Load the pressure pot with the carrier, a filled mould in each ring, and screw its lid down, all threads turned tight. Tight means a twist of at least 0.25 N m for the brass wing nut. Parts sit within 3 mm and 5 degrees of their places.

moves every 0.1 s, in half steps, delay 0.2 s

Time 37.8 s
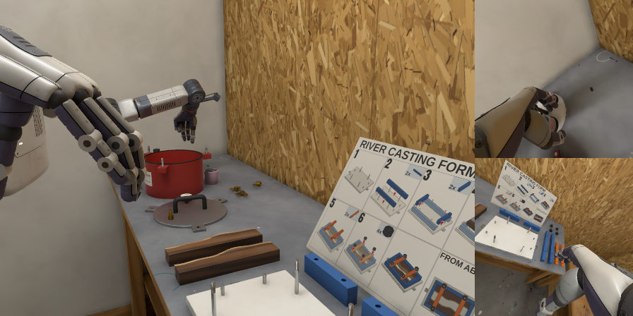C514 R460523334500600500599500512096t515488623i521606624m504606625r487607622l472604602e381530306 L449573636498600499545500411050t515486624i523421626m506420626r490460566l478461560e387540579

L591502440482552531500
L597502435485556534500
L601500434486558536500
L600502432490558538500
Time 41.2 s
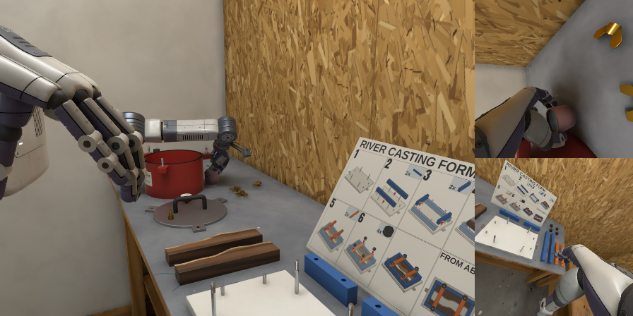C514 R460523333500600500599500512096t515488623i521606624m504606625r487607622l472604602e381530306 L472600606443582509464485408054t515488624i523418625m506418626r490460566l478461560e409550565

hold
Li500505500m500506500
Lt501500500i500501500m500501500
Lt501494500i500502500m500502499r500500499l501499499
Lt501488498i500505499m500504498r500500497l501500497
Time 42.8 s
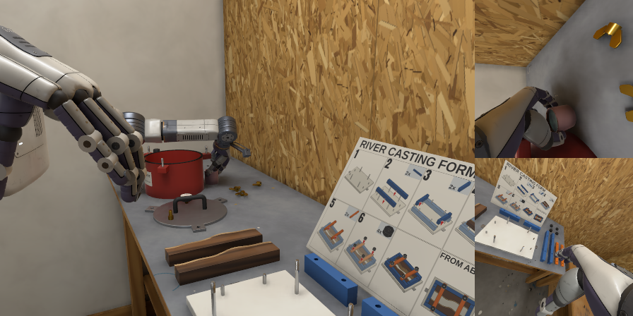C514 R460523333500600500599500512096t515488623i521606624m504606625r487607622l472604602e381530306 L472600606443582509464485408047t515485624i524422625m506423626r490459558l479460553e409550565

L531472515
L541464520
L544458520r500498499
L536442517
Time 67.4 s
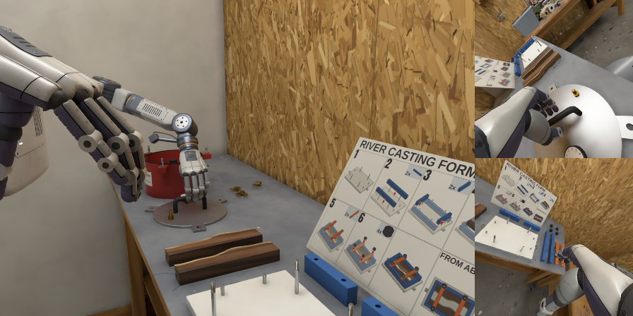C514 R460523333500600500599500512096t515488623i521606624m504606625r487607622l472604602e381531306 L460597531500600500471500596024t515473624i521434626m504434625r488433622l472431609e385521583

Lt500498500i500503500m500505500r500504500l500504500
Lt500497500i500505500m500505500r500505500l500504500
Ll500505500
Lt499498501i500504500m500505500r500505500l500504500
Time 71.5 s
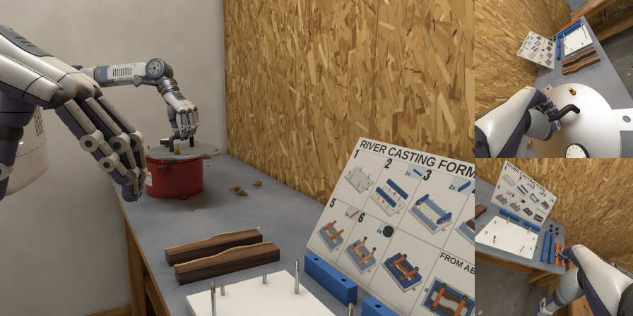C514 R460523334500600500599500512096t515488623i521606624m504606625r487607622l472604602e381530306 L452553551500600500422500563007t516464624i520441625m504441625r488441621l472445609e355510584

L477492562500446500500
L475492563500446500500
L477492562500448500500
L477492562502448499500
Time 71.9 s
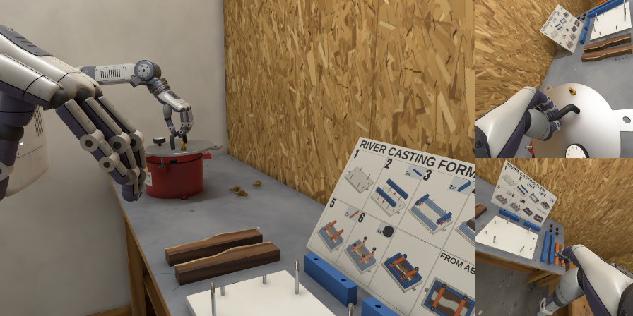C514 R460523334500600500599500512096t515488623i521606624m504606625r487607622l472604602e381531306 L448553564500600500405500532007t516464624i520441625m504441625r488441621l472445609e344509581

L477494559500448500500
L476494561500448500500t500478491i500514495e474496488
L477492559500448500500e479502491
L479496555503452500500
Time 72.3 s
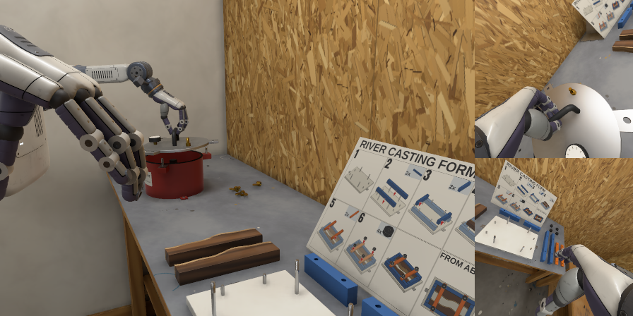C514 R460523334500600500599500512096t515488623i521606624m504606625r487607622l472604602e381531306 L444553576500600499400500496007t516464624i520441625m504441625r488441621l472445609e337507578

L482500547503460500500
L488506532501472502500
L493506516500484500500
hold
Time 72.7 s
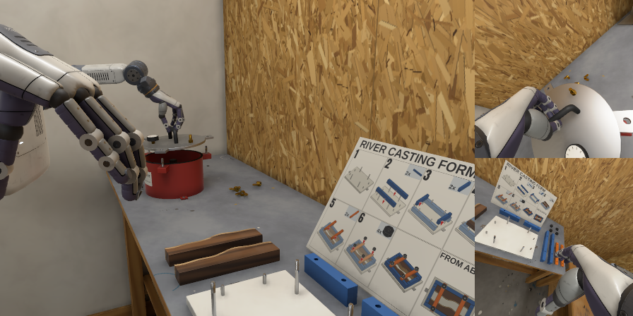C514 R460523334500600500599500512096t515488623i521606624m504606625r487607622l472604602e381530306 L440554587501600500406501465007t516464624i521441625m504441625r488441621l472445609e334507577

hold
hold
hold
hold
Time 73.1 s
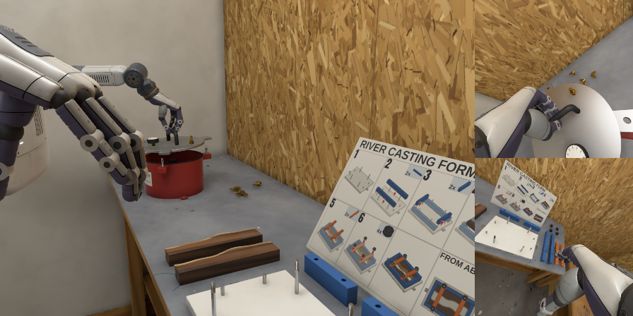C514 R460523334500600500599500512096t515488623i521606624m504606625r487607622l472604602e381530306 L439556590500600500409500459007t516464624i521441625m504441625r488441621l472445609e333507577

hold
hold
hold
hold
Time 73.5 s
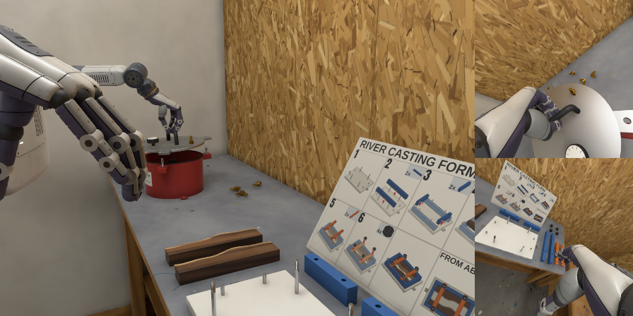C514 R460523334500600500599500512096t515488623i521606624m504606625r487607622l472604602e381530306 L439556590500600500409500459007t516464624i521441625m504441625r488441621l472445609e333507577

L497492497
hold
hold
hold
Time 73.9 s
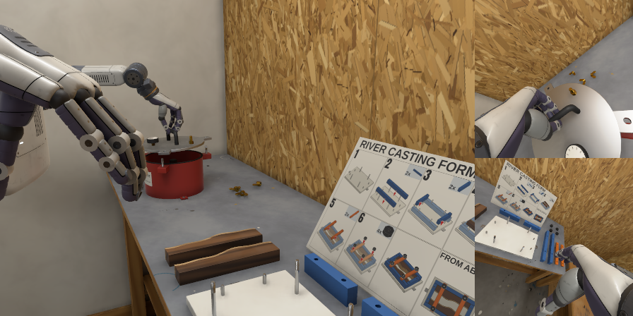C514 R460523334500600500599500512096t515488623i521606624m504606625r487607622l472604602e381530306 L439556590500600500409500459007t516464624i521441625m504441625r488441621l472445609e333507577

L500494497
L500494497498502501500
L500496497498504504500
L500496497498506504500
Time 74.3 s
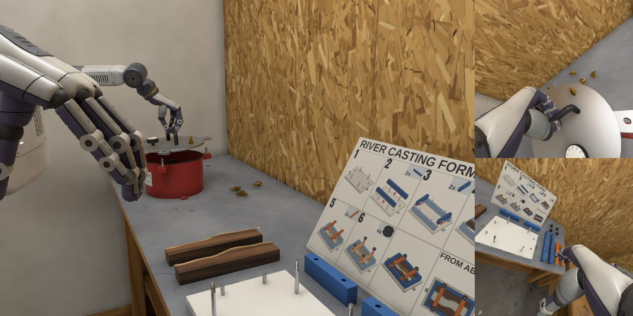C514 R460523334500600500599500512096t515488623i521606624m504606625r487607622l472604602e381530306 L439556590501600500409500459007t516464624i521441625m504441625r488441621l472445609e333507577

L500498497498508504500
L500500497498508504500
L499502498t499478491r500501500
L499504498
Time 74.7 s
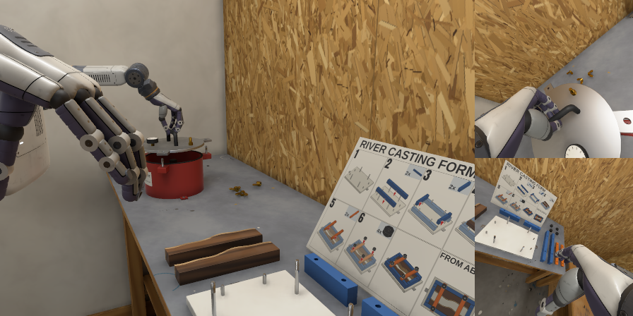C514 R460523334500600500599500512096t515488623i521606624m504606625r487607622l472604602e381530306 L439556589498600498407498462007t516464624i521441625m504441625r488441621l472445609e334507577

L499502498
L499498498
hold
hold
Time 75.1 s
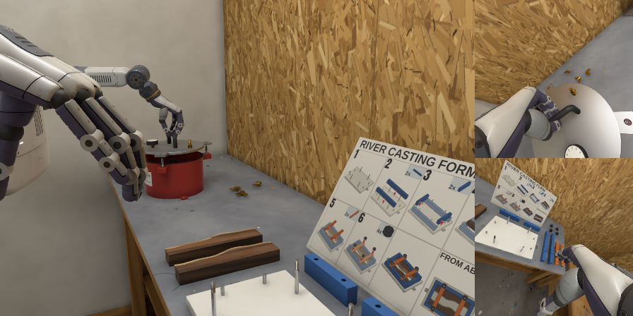C514 R460523334500600500599500512096t515488623i521606624m504606625r487607622l472604602e381530306 L439559589497600498407496464008t515464624i521441625m504441625r488441622l472445609e335507577

hold
hold
L500492497
hold
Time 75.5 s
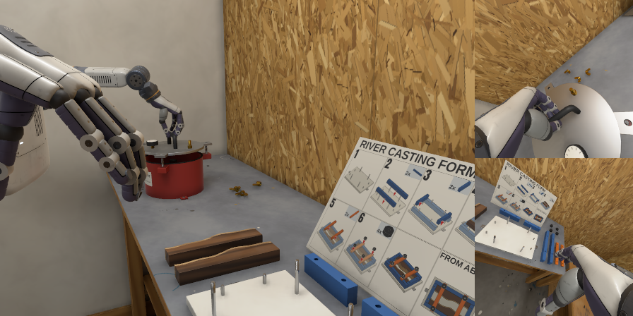C514 R460523334500600500599500512096t515488623i521606624m504606625r487607622l472604602e381530306 L439559589497600498407496464008t515464624i521441625m504441625r488441622l472445609e335506577

hold
L499494498
L499494498501500502500
L499496498
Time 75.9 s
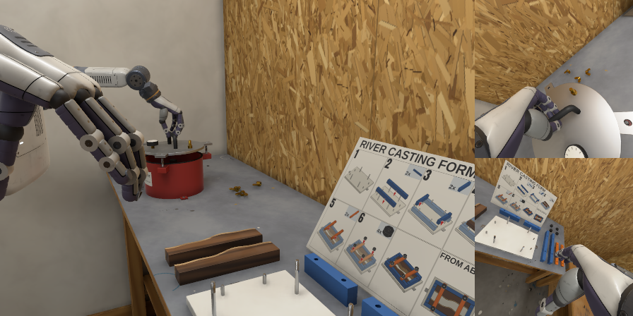C514 R460523334500600500599500512096t515488623i521606624m504606625r487607622l472604602e381530306 L439559589497600498407496464008t515464624i521441625m504441625r488441622l472445609e335506577

L500496497501498502500
L500502497
L500506497
L499512498
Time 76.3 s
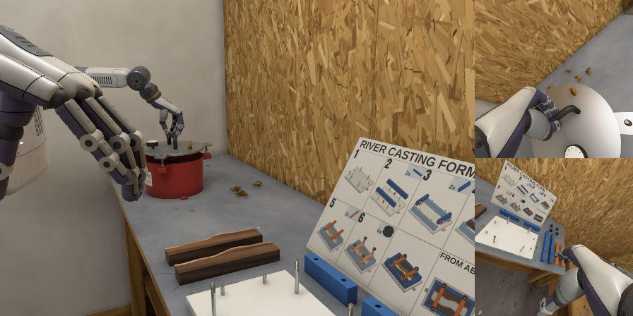C514 R460523334500600500599500512096t515488623i521606624m504606625r487607622l472604602e381530306 L439560589496600499407496464008t515464624i521441625m504441625r488441622l472445609e335506578

L499516498
L499516498
L499514498
L499510498
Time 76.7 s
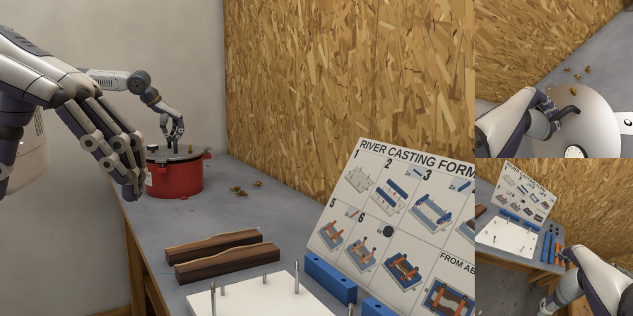C514 R460523334500600500599500512096t515488623i521606624m504606625r487607622l472604602e381530306 L439564589496600499407496463008t515464624i521441625m504441625r488441622l472445609e336506578

L499504498
L500498497
hold
hold
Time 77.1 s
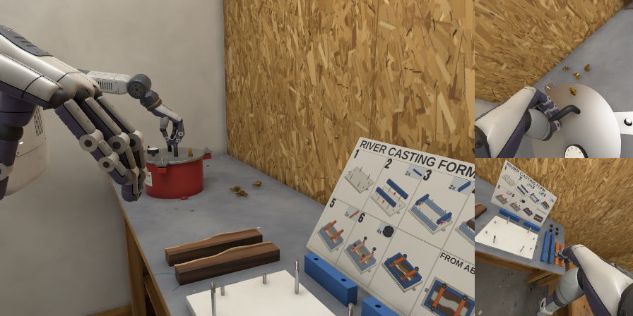C514 R460523334500600500599500512096t515488623i521606624m504606625r487607622l472604602e381530306 L439566589496600499407496463007t515464624i521441625m504441625r488441622l472445609e336506578

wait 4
L499502498t500489496i500507497m500504498
Lt501500500i500501500m500501500r500501500
Lt500502500i500498500m500498500r500498500l500498500
Lt500504500i500496500m500496500r500495500l500495500
Lt500510500i500490500m500490500r500491500l500488500
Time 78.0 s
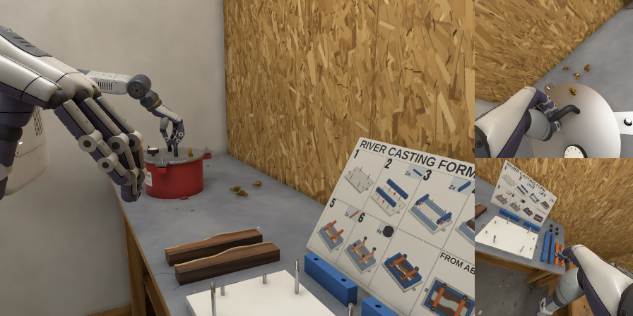C514 R460523333500600500599500512096t515488623i521606624m504606625r487607622l472604602e381530306 L439566589496600499407496463009t515465624i521441626m504441625r487440622l472445609e336506578

Li500491500
Lt500506500i500495500m500495500l500491500
Ll500495500
hold
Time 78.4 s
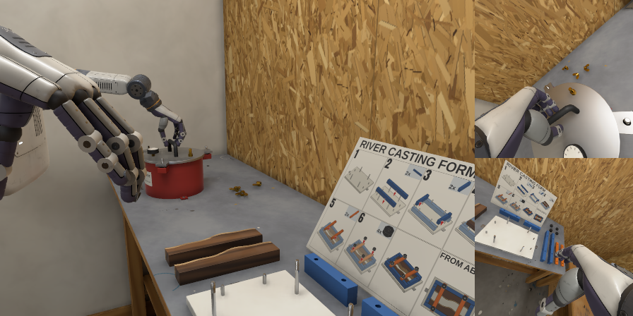C514 R460523333500600500599500512096t515488623i521606624m504606625r487607622l472604602e381530306 L439566589496600499407496463027t515474624i521431626m504432625r487432622l472433609e336506578

L500500500
L500490500
L500474500
L500460500
L499454498
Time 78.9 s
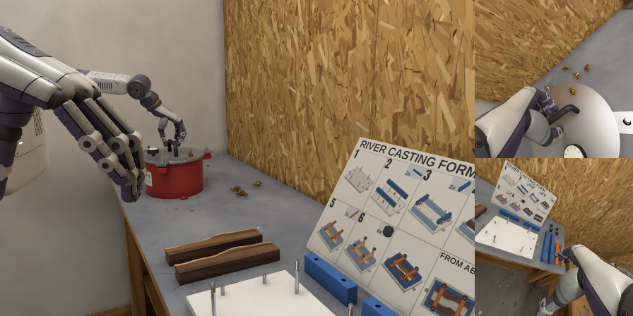C514 R460523333500600500599500512096t515488623i521606624m504606625r487607622l472604602e381530306 L439566589496600499407496463028t515475624i521431625m504432625r487431622l472430609e336506578

L500462500e500510500
L500480500e500508500
hold
L500500500
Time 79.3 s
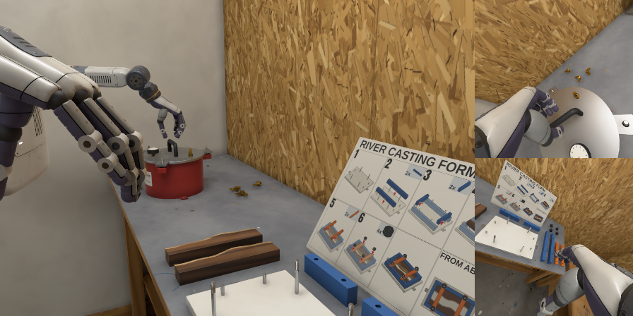C514 R460523333500600500599500512096t515488623i521606624m504606625r487607622l472604602e381530306 L439558589496600499407496463028t515475624i521431625m504432625r487431622l472430609e335506578

hold
hold
hold
L501502502
hold
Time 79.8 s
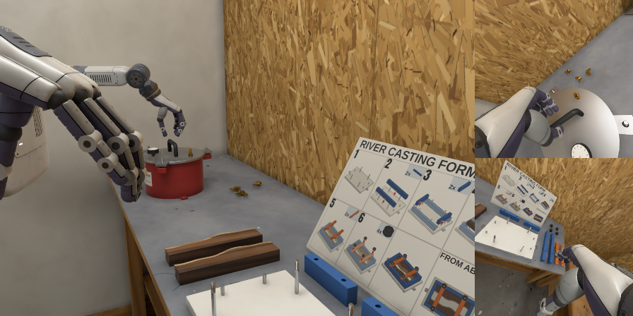C514 R460523333500600500599500512096t515488623i521606624m504606625r487607622l472604602e381531306 L439557589496600499407496463028t515475624i521431625m504432625r487431622l472430609e335507578

hold
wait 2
Lt500504501i499495501m500504498r500501499
Lt500515502i498483502m501517486r501512493l502505499
Lt500528501i496471500m502524469r502524477l505520489
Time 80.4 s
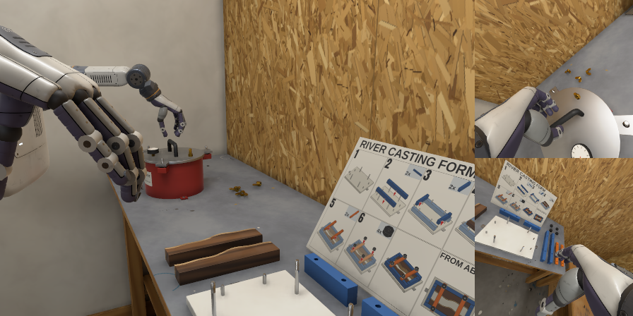C514 R460523333500600500599500512096t515488623i521606624m504606625r487607622l472604602e381531306 L439558589496600499407496463028t515475624i521431625m504432625r487431622l472430609e335507578

Lt500532498i495471497m502518458r502527457l507532468
Lt500523497i496480496m501508466r502515454l505525459
Lm501502483r501505473l502510467
Lm500501494r500500491l500499484
